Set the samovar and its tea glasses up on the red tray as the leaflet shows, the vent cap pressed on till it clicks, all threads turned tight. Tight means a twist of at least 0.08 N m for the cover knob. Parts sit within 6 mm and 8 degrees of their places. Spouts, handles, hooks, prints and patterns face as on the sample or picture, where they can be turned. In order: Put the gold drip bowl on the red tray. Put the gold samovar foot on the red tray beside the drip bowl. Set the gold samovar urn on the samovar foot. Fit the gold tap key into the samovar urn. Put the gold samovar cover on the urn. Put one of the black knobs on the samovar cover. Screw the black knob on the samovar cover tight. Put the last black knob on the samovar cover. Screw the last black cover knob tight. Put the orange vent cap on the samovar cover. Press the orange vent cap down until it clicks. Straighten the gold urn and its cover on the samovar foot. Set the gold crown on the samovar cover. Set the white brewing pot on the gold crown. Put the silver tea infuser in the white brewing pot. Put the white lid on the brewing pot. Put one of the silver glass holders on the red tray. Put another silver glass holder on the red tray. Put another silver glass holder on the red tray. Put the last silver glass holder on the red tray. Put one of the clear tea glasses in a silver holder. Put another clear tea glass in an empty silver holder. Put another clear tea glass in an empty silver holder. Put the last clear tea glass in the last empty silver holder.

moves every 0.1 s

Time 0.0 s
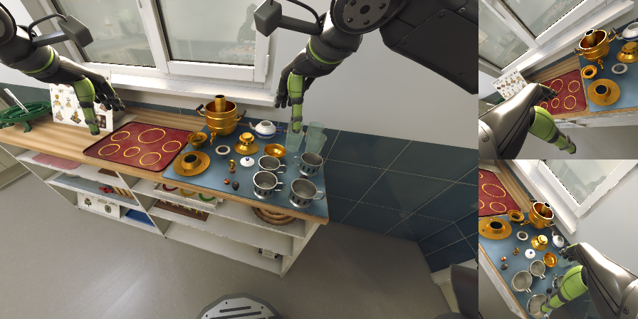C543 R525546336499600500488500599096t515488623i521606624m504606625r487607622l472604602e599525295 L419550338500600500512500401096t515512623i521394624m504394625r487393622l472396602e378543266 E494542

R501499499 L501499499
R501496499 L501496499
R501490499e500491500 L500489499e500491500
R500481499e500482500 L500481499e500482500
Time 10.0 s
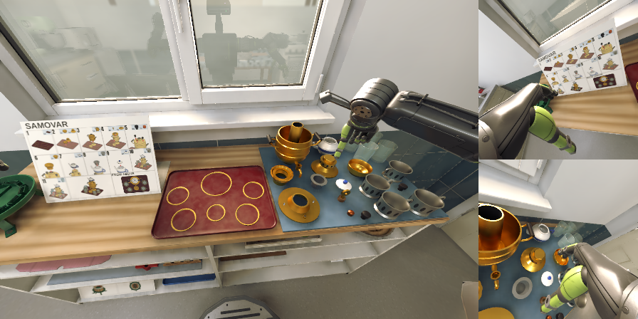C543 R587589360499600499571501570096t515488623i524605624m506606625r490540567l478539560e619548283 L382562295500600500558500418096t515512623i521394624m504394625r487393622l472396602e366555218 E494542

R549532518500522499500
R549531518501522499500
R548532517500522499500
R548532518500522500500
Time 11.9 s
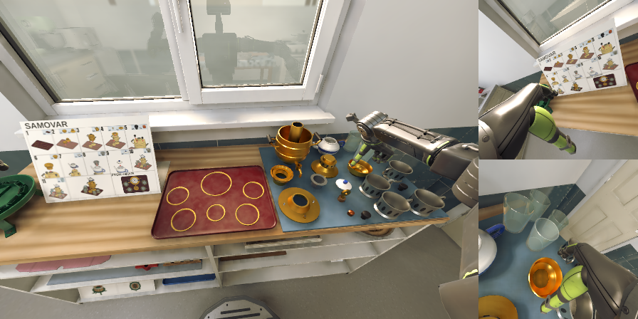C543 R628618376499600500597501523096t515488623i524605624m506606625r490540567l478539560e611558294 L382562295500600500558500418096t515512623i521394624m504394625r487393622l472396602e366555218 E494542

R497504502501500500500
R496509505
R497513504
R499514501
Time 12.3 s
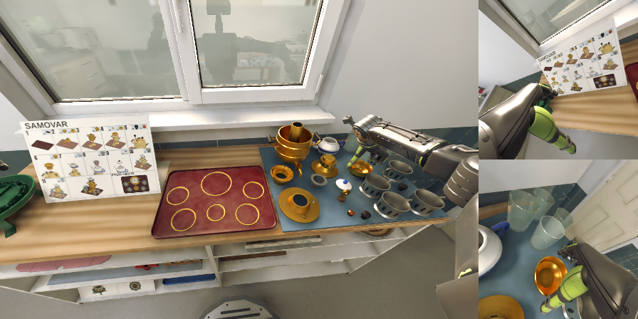C543 R627623377499600500597501523096t515488623i524605624m506606625r490540567l478539560e610559295 L382562295500600500558500418096t515512623i521394624m504394625r487393622l472396602e366555217 E494542

R500512499
R500509499
R500504500
hold
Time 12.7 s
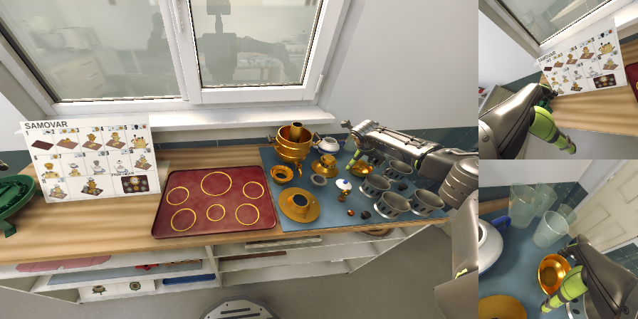C543 R627626378499600500597501523096t515488623i524605624m506606625r490540567l478539560e609561296 L382562295500600500558500418096t515512623i521394624m504394625r487393622l472396602e366555218 E494542

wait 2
Rt500505501i500492501m500495500
hold
Rt500505501i500493500m500495500
Rt500506500i500501500m500495500
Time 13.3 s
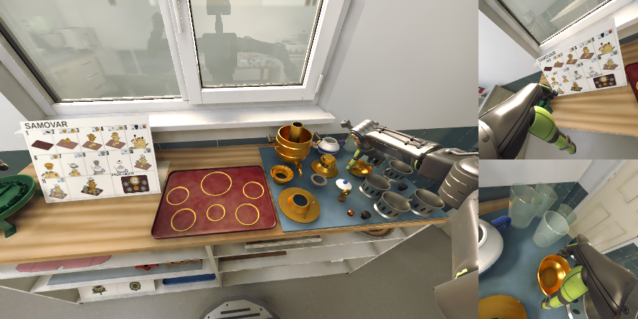C543 R627626378499600500597501523091t515493624i524597625m506601625r490540567l478539560e609561296 L382562295500600500558500418096t515512623i521394624m504394625r487393622l472396602e366555218 E494542

Rt500506500m500495500
Rt500500501m500495500
Rt500505501i500496501m500497500
Rt500520501i499490501m500492500r500500498l501500497
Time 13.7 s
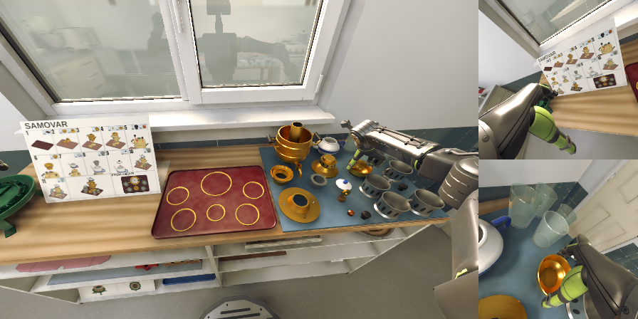C543 R627626378499600500597501523088t515495625i524599626m506598625r490540567l478539560e609561296 L382562295500600500558500418096t515512623i521394624m504394625r487393622l472396602e366555218 E494542

Rt501533500i499484502m500487500r500500497
Rt501535498i499483501m500483499r500500497
Ri499482501m500482499r500500497l501500497
Rt501532498r500500497
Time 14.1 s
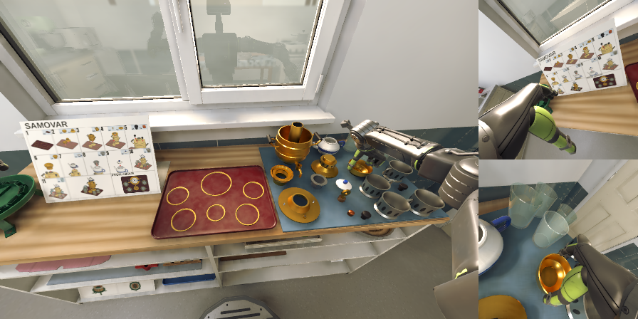C543 R627626378499600500597501523082t515500625i524597625m506597625r490540563l479539557e609561296 L382562295500600500558500418096t515512623i521394624m504394625r487393622l472396602e366555218 E494542

Rr500500497l500500498
Rr500500497l500500498
hold
R500492499t502532499r500501497l500501498
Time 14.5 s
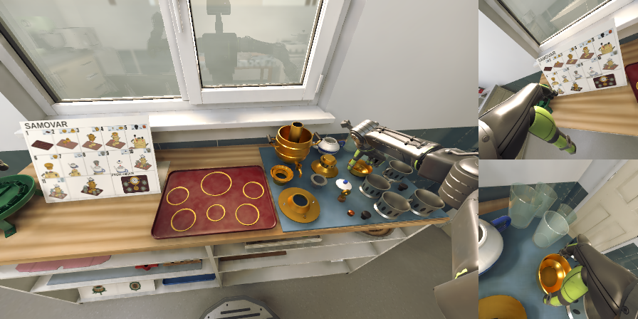C543 R627626377499600500597501523082t515500625i524597625m506597625r491540559l479539554e609561296 L382562295500600500558500418096t515512623i521394624m504394625r487393622l472396602e366555217 E494542

R499482499500501500500
R495469498500499500500
R487457495500496500500r499501499l500501499
R473455490500491500500e512479486
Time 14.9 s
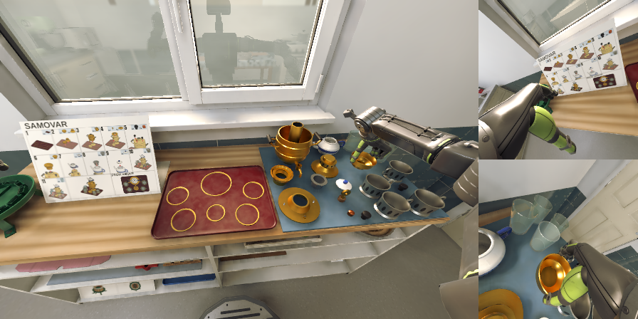C543 R623612376499600501596500527082t515500625i524597625m506597625r490541557l479541552e611557294 L382562295500600500558500418096t515512623i521394624m504394625r487393622l472396602e366555217 E494542

R457464486500485500500
R446476482500479500500r500501499l500501499
R441484481500476501500
R439490480499475501500
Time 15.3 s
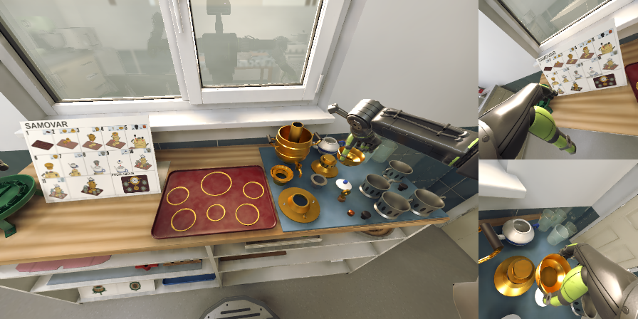C543 R600602369500600501584500555082t515500625i524597625m506597625r490542556l478542551e617552287 L382562295500600500558500418096t515512623i521394624m504394625r487393622l472396602e366555218 E494542

R439495481499476500500r500502499e502496497
R438499480500476500500e500497500
R437503480500475501500e497499504
R438506480499475501500e496500506
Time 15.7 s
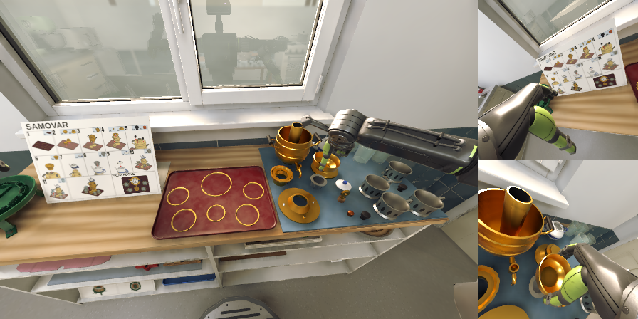C543 R573603360500600501558499581082t515500625i524597625m506597625r490543555l478542551e617552287 L382563295500600500558500418096t515512623i521394624m504394625r487393622l472396602e366555217 E494542

R439508481499475501500e491499511
R440509481499475501500
R439509480500475501500
R440510480500475501500
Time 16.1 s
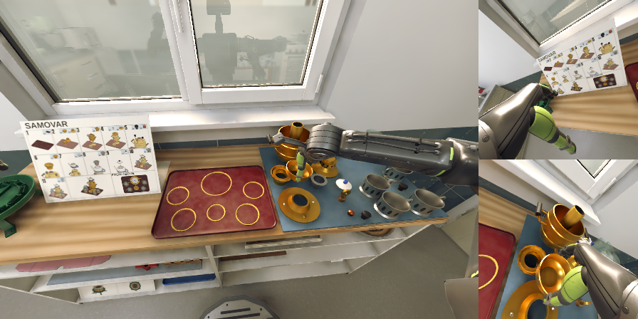C543 R547607351500600501525500597082t515500625i524597625m506597625r490543555l478542551e612552293 L382562295500600500558500418096t515512623i521394624m504394625r487393622l472396602e366555218 E494542

R440510481500476501500e480503521
R441511481500476500500e476501523
R440511481500475500500e471502524
R440511480500475501500e469504523
